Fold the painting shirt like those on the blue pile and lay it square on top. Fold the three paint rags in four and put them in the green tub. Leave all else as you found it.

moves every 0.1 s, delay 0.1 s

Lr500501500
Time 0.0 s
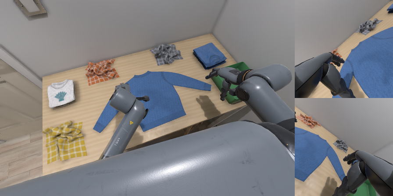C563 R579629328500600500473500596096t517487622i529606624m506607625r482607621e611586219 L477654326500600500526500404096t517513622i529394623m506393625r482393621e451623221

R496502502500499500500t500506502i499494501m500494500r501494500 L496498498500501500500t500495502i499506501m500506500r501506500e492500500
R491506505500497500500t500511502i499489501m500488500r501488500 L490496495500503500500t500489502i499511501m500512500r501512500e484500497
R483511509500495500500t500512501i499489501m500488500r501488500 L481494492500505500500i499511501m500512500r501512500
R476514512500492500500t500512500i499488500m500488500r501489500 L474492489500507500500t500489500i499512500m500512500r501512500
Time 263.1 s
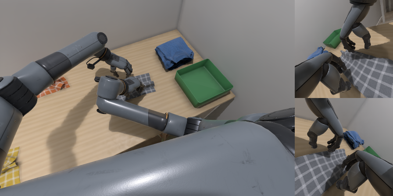C563 R482653335499600499568501573040t517519624i526575625m506575624r485575621e544618275 L469653361501600500400501504036t517479624i526427624m506426625r485427621e418577287

L502502500
R500500500
hold
hold
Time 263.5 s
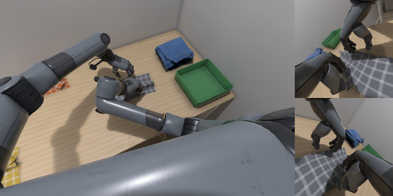C563 R482654335499600499569501572040t517519624i526575625m506575624r485575621e543618275 L470654362501600501400501506036t517479624i526427624m506426625r485427621e419577287

R499503500e502499503 L501503499
R498506501 L502506497
R498508502 L503508497
R499509501 L502509497499500501500
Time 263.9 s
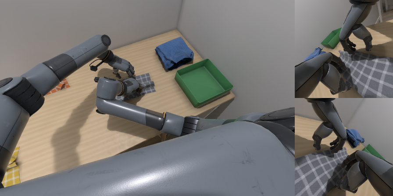C563 R481656335500600499569501573040t517519624i526575625m506575624r485575621e543618276 L470656361501600500400501506036t517479624i526427624m506426625r485427621e420579287

R499510501 L502509498
R499510501 L502509499
R499509501 L502508500
R499508500 L501507500
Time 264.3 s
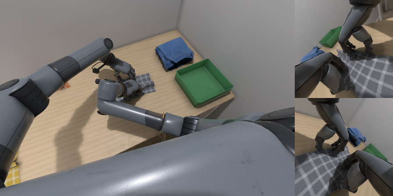C563 R480660336500600499569501572040t517519624i526575625m506575624r485575621e543618276 L471660360500600499400500506036t517479624i526427624m506426625r485427621e422580287

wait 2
R500500500
hold
L500500500
R500501500 L500501500
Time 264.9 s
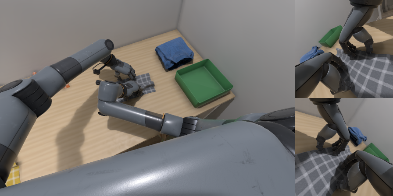C563 R480662336499600499569501573040t517519624i526575625m506575624r485575621e543618276 L471661360500600500400500506036t517479624i526427624m506426625r485427621e423581287

R500502500 L500503500
R500503500 L500503499
R500504500 L500503499
R500504500 L500503500
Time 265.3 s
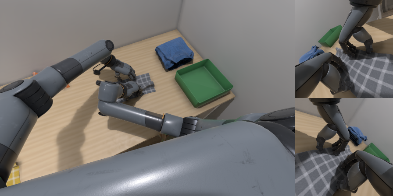C563 R480663336499600499569501573040t517519624i526575625m506575624r485575621e542618276 L471662360500600500400500506036t517479624i526427624m506426625r485427621e423581287

L501503500
R501504500500500500500 L500503500
Lr500499501
Li500500501
hold
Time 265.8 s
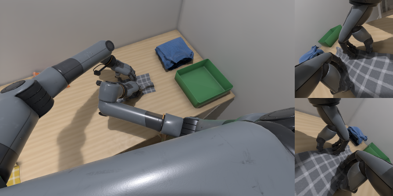C563 R480663336499600500569501573040t517519624i526575625m506575624r485575621e543618276 L471663360500600500400500506036t517479624i526427625m506427624r485427621e424581288

Rt500499500
L499503501500500500500
R500504500
Ri500500499m500500501
hold
Li500499500
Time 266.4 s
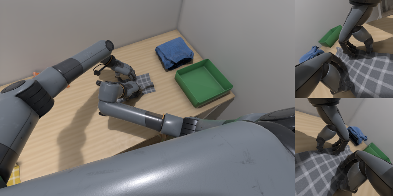C563 R480663336499600500569501573040t517519623i526575624m506575625r485575621e542618276 L471663361501600500400501506036t517479624i526427625m506427624r485427621e424581288

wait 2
Rt500498500
L500504500i500499500
hold
Ri500500501
R501503500m500501500 L499503500
hold
Rt500498501
R500503500
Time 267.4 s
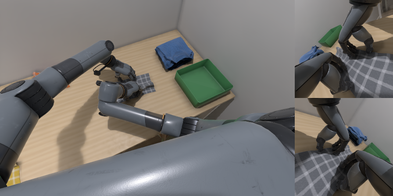C563 R480663336499600500569501573040t517519624i526575625m506575625r485575621e543618276 L471663360501600500400501506036t517479624i526427625m506427625r485427621e424581288

Lm500499501
hold
R500504500 Li500498500
L499504500
hold
hold
Lt499500500
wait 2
L499504500499500500500
L499504500499500498500i500499501
R501504500499500500500 Lt500501500
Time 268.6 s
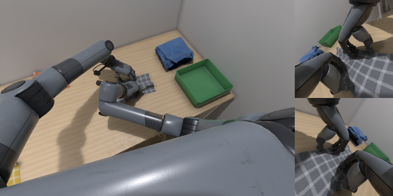C563 R480663336499600500569501573040t517519624i526575625m506575625r485575621e542618276 L471663361502600500400502506036t516479624i526426624m506427625r485427621e424581288

Rt501497500 L499504500500500499500i500501500
Rm500500501 Lm500499500
Rt500497500
hold
Lm500499500
R500504500 Lt500501500
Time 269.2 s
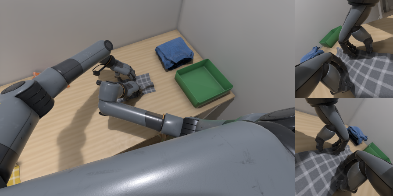C563 R480663336499600499569501573041t517518624i526575625m506575625r485575621e543618276 L471663361503600500400503506036t517479623i526427625m506427625r485427621e424582288

Rt500504500i499495500m500495500r500496500 Lt500496500i500505500m500505500r500505500
Rt500505500i499494500r500495500 Lr501506500
Ri499494500m500494500 L499503500i500505500m500505500
Rt500505500i499493500m500495500r500495500 Lt500496500i499505500m500505500r501506499
Rt500505500i499493500m500495500r500496500 Lt500496500i499505500m500505500r501506500
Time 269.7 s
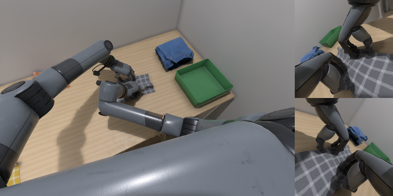C563 R480663336499600499569502573032t517521624i525569625m506569625r485570621e543618276 L471663361503600500400503506029t516477623i525432625m506432625r486433621e424582288

Rt500505500i499493500m500495500r500496500 Lt500496500i499506500m500505500r501506500
Rt500506500i499492499m500495500r500496500 L500504500t501495500i499506500m500506500r500505500
Rt500506500i499491499m500495500r500496500 Lt501495500i499506500m500506500r501506500
Rt500506500i499492499m500495500r500496500 Lt501494500i499507500m500506500r501506500
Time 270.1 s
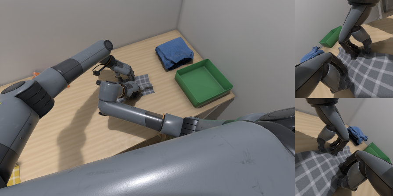C563 R480663336498600499569502573020t517525624i525561625m506563625r486565621e542618276 L471663361503600500400503506020t516474624i525438625m506439625r486440621e424582288

Rt500507500i499494500m500495500r500496500 L499503500t500494500i499507500m500506500r500506500
Rt500507500i499494500m500495500r500496500 Lt500494500i499508499m500506500r501506500
Rt500507500i499494500m500495500r500496500 L498504501t500494500i499509499m500506500r501506500
Rt500508499i499492499m500495500r500495500 Lt500494500i499509499m500506500r501506500
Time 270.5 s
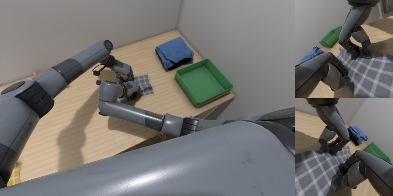C563 R480663336498600499569502573010t516530624i524555626m506559625r486560621e542618276 L471663360504600500400504506009t517469624i524443626m506445625r487447621e424582288

Rt500508499i499492498m500494500r500495500 Lt500493499i499509498m500506499r500505499
Rt500509499m500494500r500495500 Lt500492499m500506499
Rt500503499i500497499m500494499r500495500 Lt500494499i500503499m500502499
Rt501512497i499493498m500496498r501492500 Lt501484495i499508497m500505497
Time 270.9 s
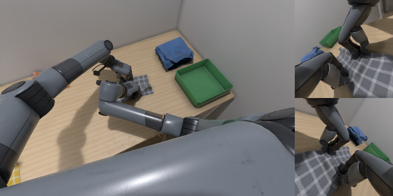C563 R480662336498600499569502573003t516533625i524551625m506554626r487555621e542618276 L471663361503600500400503506000t517466625i524451624m506449625r487452621e424582288

Rt502523492i499487495m500493496 Lt503474490i499513494m500508496
Rt504533487i498482492m500491495 Lt504469487i499516492m500510495
Rt504532486
Rm500490495
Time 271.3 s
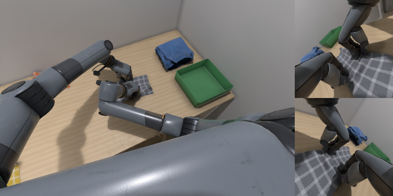C563 R480663336498600499569501573001t516535625i524550625m506554625r487548621e542618276 L471663361503600500400503506000t517461623i523455623m506449625r487452621e424582288

Li499513494
Ri499482492
Rt504530487 Lt504474488
Lt504473488m500510495
R501504500e509496514
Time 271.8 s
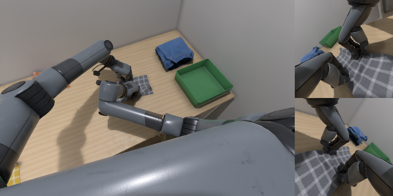C563 R480663336498600500569501573000t517536624i524550625m506554625r487547621e542618276 L471663361503600500400503506000t516461623i523454623m506449625r487452621e424582288

Re516491529
R502504501e517487535 L499503501
R503504501499501500500e515484535
Re513481535
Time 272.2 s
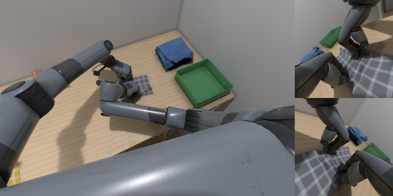C563 R480663336498600500568501573000t517536624i524550625m506554625r487547621e548613290 L471663360503600500400503506000t515461623i523454623m506449625r487452621e424582288

R502504501e510478535
R503504502e508475535
Re505473534
R502504502e502470533
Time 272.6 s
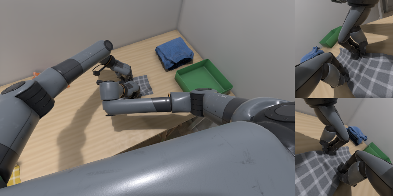C563 R480663336498600500569501573000t517536624i524550625m506553625r487547621e551606301 L471663361503600500400503506000t515461623i523454623m506449625r487452621e424582288

R502503502499501500500e498468531
R502503502e495465529
R502503503e492463527
R502503503500500500500e489461524
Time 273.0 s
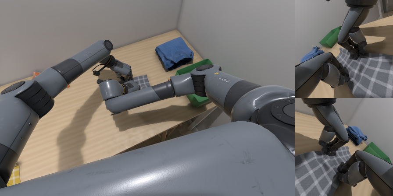C563 R480663336498600499569502573000t517536624i524550625m506553625r487547621e551592314 L471663361503600500400503506000t515461623i523454623m506449625r487452621e424582288

R501502503e485460521
Re481459518
R501502502e478459514
R501500503499501500500e477460510
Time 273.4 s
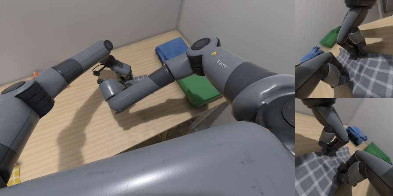C563 R480663336498600500568501573000t517536624i524550625m506553625r487547621e544575323 L471663361503600500400503506000t515461623i523454623m506449625r487452621e424582288

R501497503e485472506 L499500500499500501500
R500493502 L499495500
R500488501500501499500 L500489500500500502500
R500483500 L500483499500501502500
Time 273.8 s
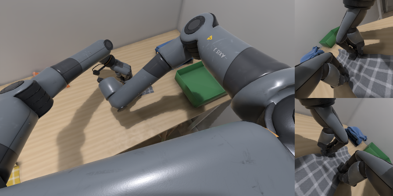C563 R480661336498600499569502572000t517536624i524550625m506554625r487547621e539563326 L471661360502600499400502506000t515461623i523454623m506449625r487452621e422581287

R500479499 L500479498500501502500
R500476499500500499500 L500476498
R502475499e503484503 L501474499
R502474499e504483503 L502473499
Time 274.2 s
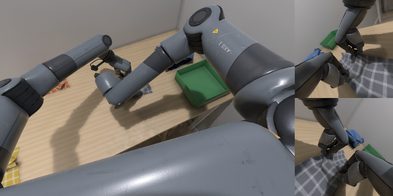C563 R480652336500600499569501572000t517536624i524550625m506554625r487547621e541557327 L471652360500600500400500507000t515461623i523454623m506449626r487452621e417577286

R502473499e506484503 L503473498
R503473497e508484503 L502473497
R503474497 L503473498500499500500
R503475497 L504475498
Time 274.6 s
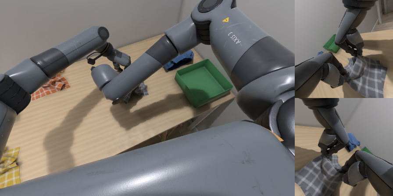C563 R481642335500600500569500572000t517536624i524550625m506554625r487547621e543552328 L472642359500600500400500507000t515461623i523454623m506449626r487452621e413573286

R506476497 L507477498e494488501
R510477497500499500500 L510477497
R515478497 L515477497
R519478497 L519478497500499500500
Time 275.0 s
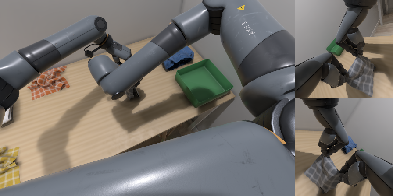C563 R484631334500600500569500573000t517536624i524550625m506554625r487547621e548546329 L475631358499600500400499506000t515461623i523454623m506449626r487452621e410568286

R522481497 L522481497
R523485497e522485498 L522484497
R523488498500499499500 L523488498
R523492498 L523492499500499500500
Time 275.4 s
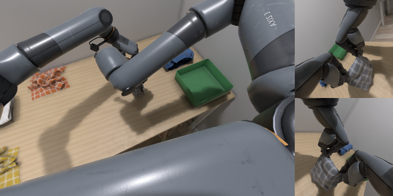C563 R494622333500600500568500573000t517536624i524550625m506554625r487547621e560538328 L485622357499600500400499505000t515461623i523454623m506449626r487452621e412565289

R524495498499499500500 L523495499
R525496499 L525495499
R526496499 L525496499500499499500
R525497499500500499500 L525497499e513497507
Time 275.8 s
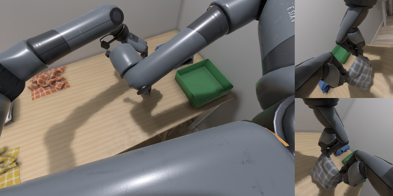C563 R503620333500600500567501574000t517536624i524550625m506554625r487547621e569536327 L494620356499600500400499504000t515461623i523454623m506449626r487452621e416565291

R523499500 L522498500500499500500
R520499501 L519499501
R516499500500499500500 L515500500
R512500500 L511499500
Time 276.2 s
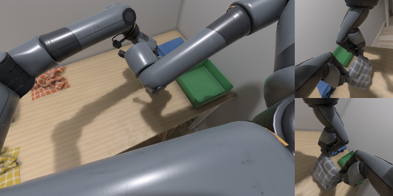C563 R513619333500600500567500574000t517536624i524550625m506554625r487547621e579535323 L503619356499600499400499503000t515461623i523454623m506449626r487452621e422564294

L506499500
R501500500
hold
hold
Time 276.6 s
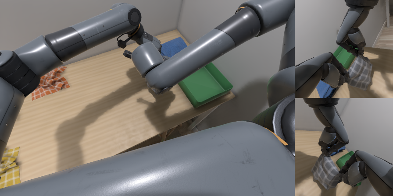C563 R516619333500600500566500575000t517536624i524550625m506554625r487547621e582534322 L506619356500600499400500503000t515461623i523454623m506449626r487452621e424564294

hold
hold
hold
hold
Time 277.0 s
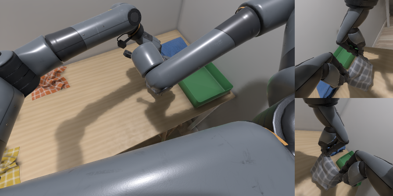C563 R516619333500600500566500575000t517536624i524550625m506554625r487547621e582534322 L506619356500600500400500503000t515461623i523454623m506449626r487452621e424564294

hold
hold
hold
hold
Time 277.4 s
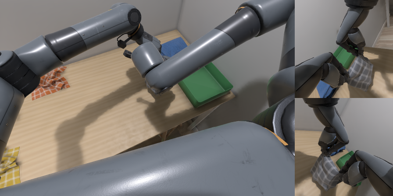C563 R516619333500600500566500575000t517536624i524550625m506554625r487547621e582534322 L506619356500600500400500503000t515461623i523454623m506449626r487452621e424564294

hold
hold
hold
hold
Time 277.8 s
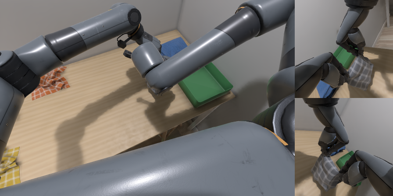C563 R516619333500600500566500575000t517536624i524550625m506554625r487547621e582534322 L506619356500600500400500503000t515461623i523454623m506449626r487452621e424564294

hold
hold
hold
hold
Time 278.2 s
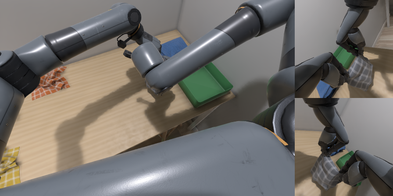C563 R516619333500600500566500575000t517536624i524550625m506554625r487547621e582534322 L506619356500600500400500503000t515461623i523454623m506449626r487452621e424564294

hold
hold
hold
hold
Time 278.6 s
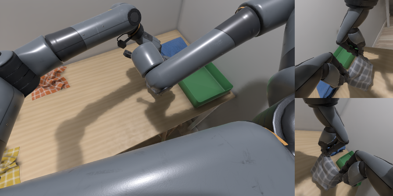C563 R516619333500600500566500575000t517536624i524550625m506554625r487547621e582534322 L506619356500600500400500503000t515461623i523454623m506449626r487452621e424564294

hold
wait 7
L499500500
R499500500 B500500499
L499500500 B500500497
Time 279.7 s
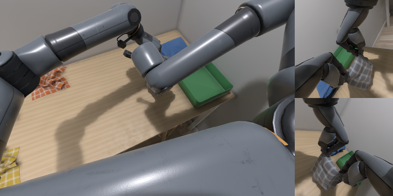C563 R516619333500600500566500575000t517536624i524550625m506554625r487547621e582534322 L506619356500600500400500503000t515461623i523454623m506449626r487452621e424564294

R498499500 L498500500500499500500 B500500495
R498499500500499500500 L498500500 B500500493
R498500500 L497500500 B500500492
R497500500500499500500e496497501 L495500500500499500500 B500500491
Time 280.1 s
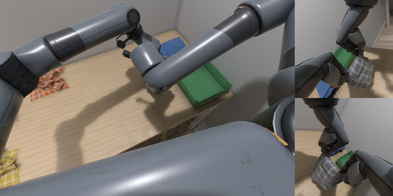C563 R516619333500600500566500575000t517536624i524550625m506554625r487547621e581534322 L505619356500600500400500502000t515461623i523454623m506449626r487452621e423564294

R495500500500499500500 L493500499 B500500491
R493500500500498500500 L492500499500498500500 B500500490
R492500500500498500500 L491499499500498500500 B500500488
R492500501500498500500 L490500500500498500500 B500500487
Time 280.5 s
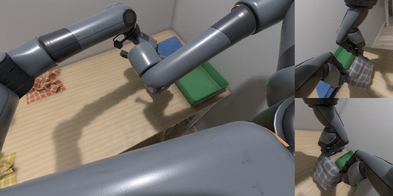C563 R513619333500600500564500577000t517536624i524550625m506554625r487547621e579534323 L502619356500600500400500499000t515461623i523454623m506449626r487452621e420564293

R492500501500498500500 L490500500500498500500 B500500486
R490499500500497500500 L489500499500498500500 B500500485
R489499500500497500500 L488500499500497500500 B500500484
R488500500500497500500 L486500499500497500500e489495496 B500500483
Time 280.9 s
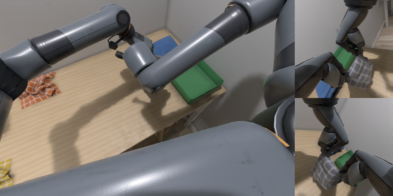C563 R509619333500600500561500579000t517536624i524550625m506554625r487547621e575534324 L497619356500600500400500496000t515461623i523454623m506449626r487452621e416564291

R488500500500497500500 L485500499500497500500e488496495 B500500482
R487500500500497500500 L485499498500497500500 B500500481
R487499500500497500500 L484500498499497500500 B500500480
R485499500500496500500 L482500498500496500500 B500500480
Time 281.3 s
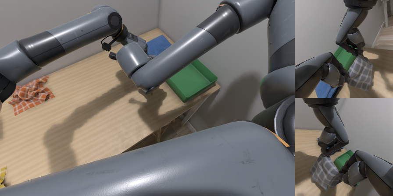C563 R504619333501600499558500582000t517536624i524550625m506554625r487547621e571535326 L491618355500600500400500492000t515461623i523454623m506449626r487452621e411563288

R484500500500496501500 L482500497500496500500 B500500479
R484500499501496501500e487499503 L481500497500496500500 B500500478
R484500498501496500500 L481500497500496500500 B500500477
R484499498500496500500 L481500497500496500500 B500500477
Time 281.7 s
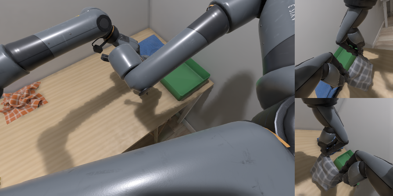C563 R497619333500600500553500585000t517536624i524550625m506554625r487547621e566535327 L483619354500600500401500486000t515461623i523454623m506449626r487452621e405563284

R483500498500495500500 L479500496499496500500 B500500477
R482500498500495500500 L479500495499495500500 B500500476
R482500498500495500500 L479500495500495500500 B500500476
R482499497500495500500 L478499495500495500500 B500500475
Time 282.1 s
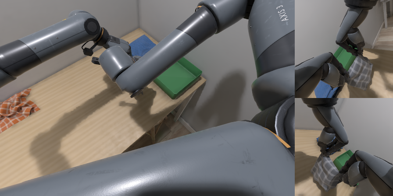C563 R489619332500600500546500589000t517536624i524550625m506554625r487547621e559536328 L473619352500600499402500478000t515461623i523454623m506449626r487452621e398563278

R481499497500495500500 L478500494500495500500 B500500475
R481500496500496500500e484499501 L478500494500496501500e486494486 B500500475
R481500496500496500500e484499500 L478500493500496501500e486493485 B500500475
R481500495500495500500e485500500 L478500492500495500500e486495484 B500500474
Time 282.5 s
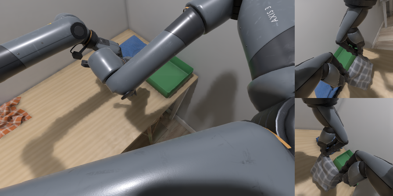C563 R481619331501600500540500592000t517536624i524550625m506554625r487547621e552537329 L464619350499600500404499472000t515461623i523454623m506449626r487452621e391561272

R481500495500495501500 L478500492500495500500e486495483 B500500474
R482499495500495501500 L478500492499495500500 B500500475
R481499495500495500500 L478500491499495500500 B500500476
R481500494500495500500 L478500491500495500500 B500500475
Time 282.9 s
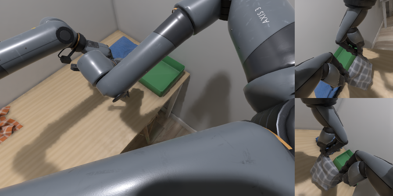C563 R474619329500600500534500594000t517536624i524550625m506554625r487547621e547537329 L455619347500600499406499465000t515461623i523454623m506449626r487452621e387559266

R481500494500495500500 L478500491500495500500 B500500475
R482500493500495500500 L479500491500495500500 B500500476
R483500493500495500500 L480500490500495500500 B500500477
R483500493501495500500e484500497 L480499489500495500500 B500500477
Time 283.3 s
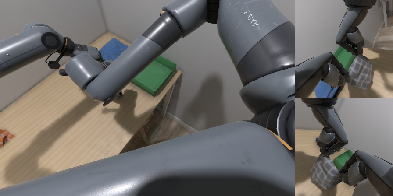C563 R465619326500600499526501597000t517536624i524550625m506554625r487547621e539539328 L445619342500600500410500457000t515461623i523454623m506449626r487452621e381557257

R483499493501495500500e485499497 L480500489500496500500 B500500477
R483499493500495501500e487500497 L481500490500496500500 B500500478
R484500493500495501500e488501497 L482500490499495500500 B500500479
R485500493500496500500e486501496 L483500490499496500500 B500500479
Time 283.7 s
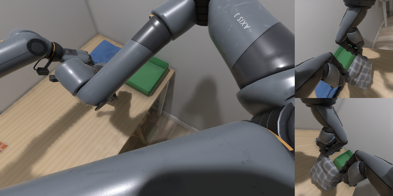C563 R458619323500600500520500598000t517536624i524550625m506554625r487547621e534539327 L438619338500600500412500452000t515461623i523454623m506449626r487452621e379555250

R485500493500496500500 L483500489500496500500 B500500480
R486499493500496500500 L484500489500496500500 B500500481
R486499492500496500500 L484499490500496500500 B500500482
R487500492500496500500 L485500490500496500500 B500500483
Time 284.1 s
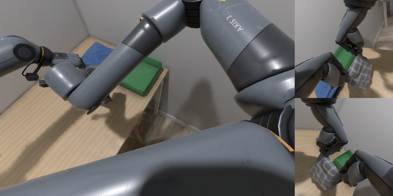C563 R451619320501600500513500599000t517536624i524550625m506554625r487547621e528539325 L430619333500600499416500446000t515461623i523454623m506449626r487452621e376551242

R488500493500496501500 L486500490500496500500 B500500484
R488500493500496501500 L487500490500497500500 B500500485
R489500493500497500500 L488500491500497500500 B500500486
R490500494500497500500 L489500492500497500500 B500500487
